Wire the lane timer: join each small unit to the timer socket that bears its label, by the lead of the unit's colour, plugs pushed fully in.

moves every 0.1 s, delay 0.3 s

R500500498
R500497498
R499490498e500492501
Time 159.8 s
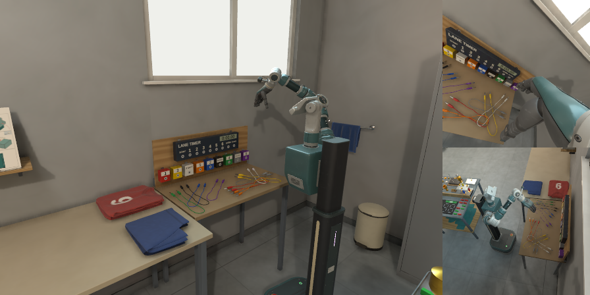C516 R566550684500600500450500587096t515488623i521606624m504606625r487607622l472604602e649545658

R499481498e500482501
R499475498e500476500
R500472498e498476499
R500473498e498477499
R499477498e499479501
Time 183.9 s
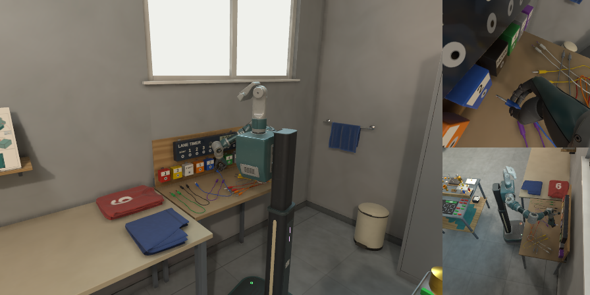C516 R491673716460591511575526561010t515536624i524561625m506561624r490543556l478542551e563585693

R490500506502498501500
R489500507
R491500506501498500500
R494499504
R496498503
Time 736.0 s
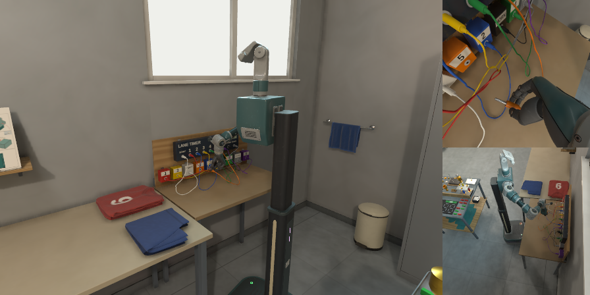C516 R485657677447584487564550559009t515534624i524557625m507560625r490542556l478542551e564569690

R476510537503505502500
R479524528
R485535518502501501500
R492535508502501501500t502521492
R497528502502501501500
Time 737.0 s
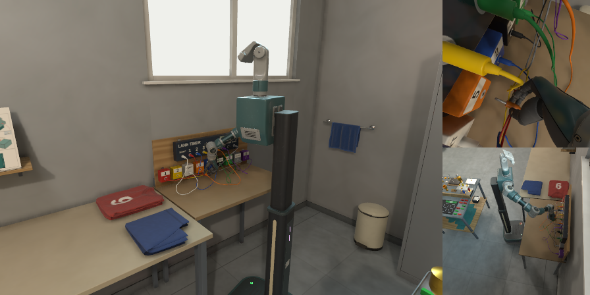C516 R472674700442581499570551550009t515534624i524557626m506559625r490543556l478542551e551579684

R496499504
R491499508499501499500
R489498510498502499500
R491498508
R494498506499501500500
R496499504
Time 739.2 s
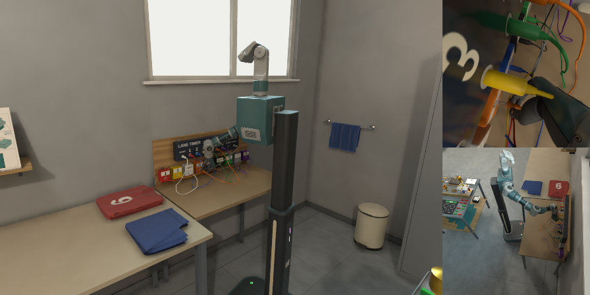C516 R467671708440580505572550548009t514534624i524556626m506559624r490543556l478542551e547579683

R500500499t502509497i499498498m500498499r500498504l500500501
Rt501498500i500506500m500504501r501496506l501498505
Rt501494500i501509500m500507501r500498505l501498507
R501499498t502494500i501509500m500507501r500500503
Rt501495500i501508500m500506501r500500502l500499504
Rt500498500i500506500m500505501r500500502l500500502
Rr500500502l500500501
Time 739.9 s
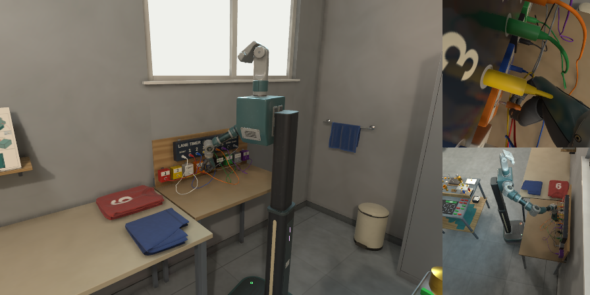C516 R466671708440580505572551548017t514531624i523562625m506563625r490540562l479540557e547579683

Ri500503501r500500502
Rr500500502
Ri500500501
Rm501501500
Ri500499500m501500500
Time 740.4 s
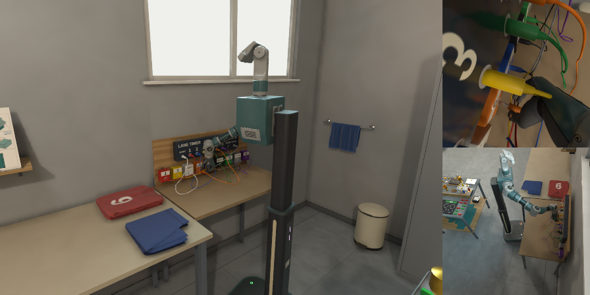C516 R467671708440580505572551548026t515527624i524569625m506567625r490540565l478539559e547579683

Ri500499500
Ri500498499
hold
Rm500500501
Ri500499500
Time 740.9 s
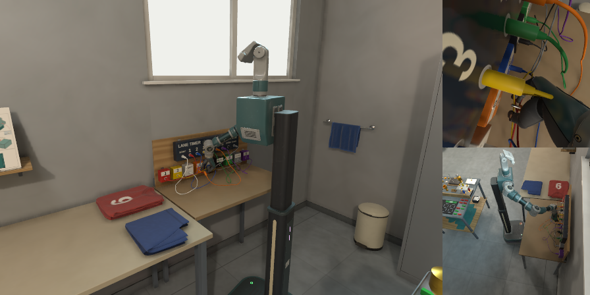C516 R467671708440580505572551548025t515527624i524568626m507567625r490540566l479539559e547579683

R501501499500497500500
R503503498500491500500
R505504497500490500500
R504504497
R502505496m499501499
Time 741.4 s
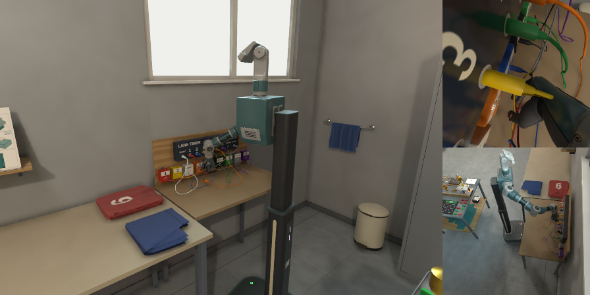C516 R467671708440580503570551550024t515527624i524566625m507566626r490540566l479539559e548579683

R500504496
R500503497i500501501
hold
Ri500501501m500502501
Ri500501500
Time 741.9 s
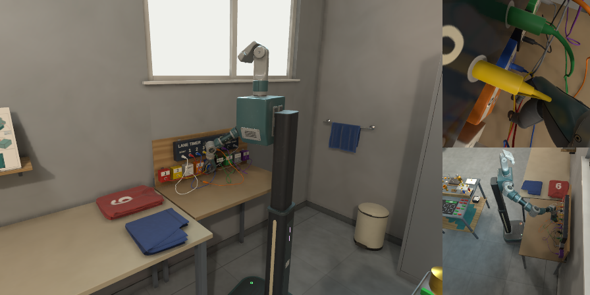C516 R468674707440580499567551555023t515527624i524565625m506565625r490540566l479539559e549580683

Rm501502501
Rt500505500i500493499m501496500
Ri500494500
Rt500505500m500496500
Rt500505500i500495500m500496501
Rt500504500i500494500m500496501
Rt500505500i500494500m500495500
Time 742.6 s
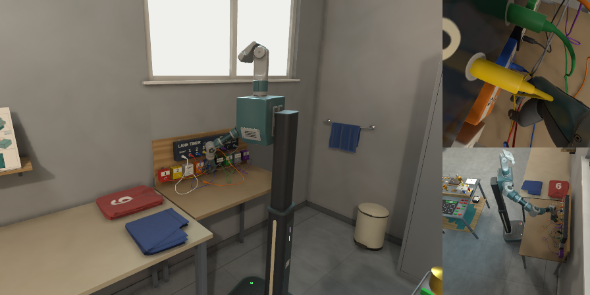C516 R468674707440580499567550555015t515531624i524560626m507561625r490540566l479539559e549580683

Rt500505500i500493500m500494500
Rt500505500i500493499m500494500
Rt500506499i500492498m500494499
Rt500507499m500493499
Rt500507500m500494500
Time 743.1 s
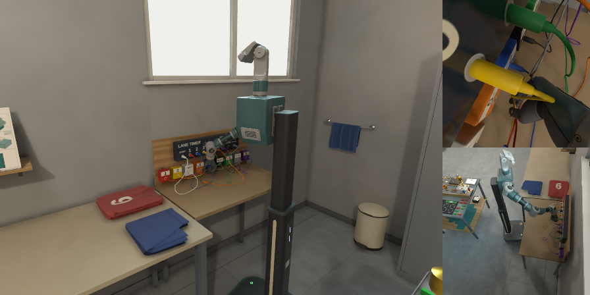C516 R468674707440580499567550555003t515536625i524553626m507555626r490540566l479539559e549580683

Rt500507499m499494499
Rt501510497i498497499m499495497
Rt502518493i497492497m498490494r500500497l500500497
Rt503524490i496489496m498488493l501500497
Rr500500497
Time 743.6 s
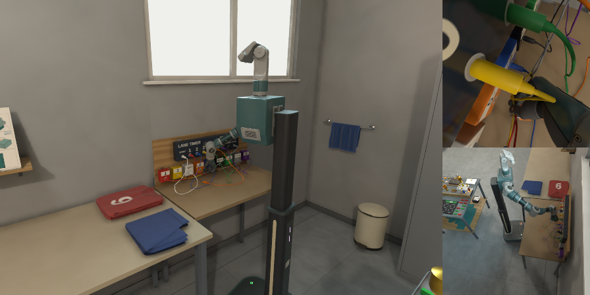C516 R468674707440580499567551555000t515539626i525549625m507551627r490540566l479539559e549580683

Rt503522491r500500497l501501498
Rl501501498
Rr500500497l500500498
Rr500500497l500500498
Rl500500498
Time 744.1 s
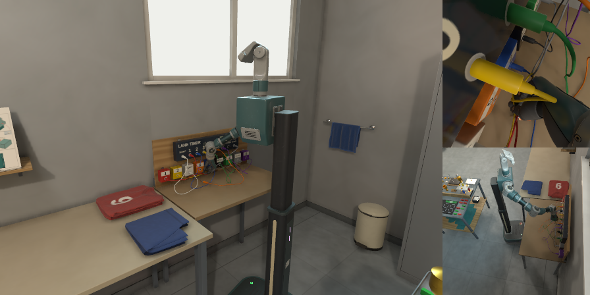C516 R468674707440580499567551555000t514542624i524545624m503550626r490540561l479540555e549580683

Rr500501497l500501498
Rl500501498
hold
Rr499501499l500501499
Rt503518493i498495498m502491495r499501500
R500500498t502504497i500505501m503501498r500499502l501499502
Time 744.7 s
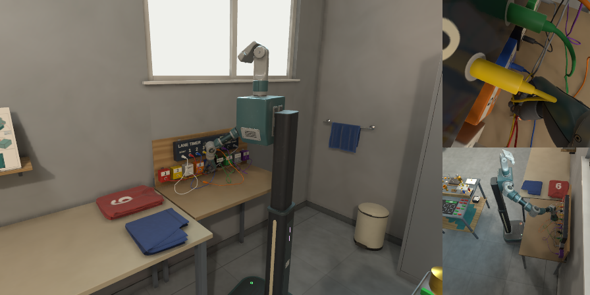C516 R468674707440580499567551555000t514542624i524545624m503550626r490541557l478541552e549580683

R501500497t501489499i501516502m501514499r500499505l501498506
Rt500483500i500521501m501518499l501498507
R502498499t499481501i500520500m501519500r500500507
R502498499t499489501i499513499m501515501l500500503
R505495500t500497500i499509499m501511501
R507492500l500500501
